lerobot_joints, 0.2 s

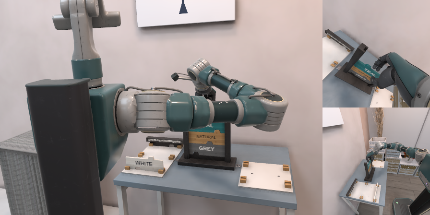R joints 72 65 -57 115 59 -83 50, 550 -261 1047, 3 -1 -100, 99 -11 3, 24, tips 15 27 124, 23 67 125, 6 67 125, -10 41 63, -22 39 57. Torso joints 682. Base. Camera -635 -345 1371, 95 21 -24, 20 -98 -6
{"j1.pos": 71.9, "j2.pos": 65.3, "j3.pos": -57.5, "j4.pos": 114.6, "j5.pos": 58.6, "j6.pos": -83.4, "j7.pos": 50.4, "grip.pos": 25, "thumb_x.pos": 14.8, "thumb_y.pos": 27.2, "thumb_z.pos": 124.0, "index_x.pos": 23.3, "index_y.pos": 66.7, "index_z.pos": 125.2, "middle_x.pos": 6.5, "middle_y.pos": 66.6, "middle_z.pos": 125.3, "ring_x.pos": -10.1, "ring_y.pos": 41.1, "ring_z.pos": 63.5, "little_x.pos": -21.6, "little_y.pos": 39.0, "little_z.pos": 57.3, "t1.pos": 681.7, "forward.pos": 0.0, "left.pos": 0.0, "turn_left.pos": 0.0}

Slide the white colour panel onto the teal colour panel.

{"j1.pos": 72.2, "j2.pos": 66.0, "j3.pos": -56.4, "j4.pos": 123.7, "j5.pos": 59.8, "j6.pos": -88.9, "j7.pos": 57.7, "grip.pos": 26, "thumb_x.pos": 14.7, "thumb_y.pos": 26.9, "thumb_z.pos": 124.0, "index_x.pos": 23.3, "index_y.pos": 66.6, "index_z.pos": 125.3, "middle_x.pos": 6.5, "middle_y.pos": 66.6, "middle_z.pos": 125.3, "ring_x.pos": -10.1, "ring_y.pos": 41.2, "ring_z.pos": 64.8, "little_x.pos": -21.4, "little_y.pos": 39.1, "little_z.pos": 58.9, "t1.pos": 681.6, "forward.pos": 0.0, "left.pos": 0.0, "turn_left.pos": 0.0}
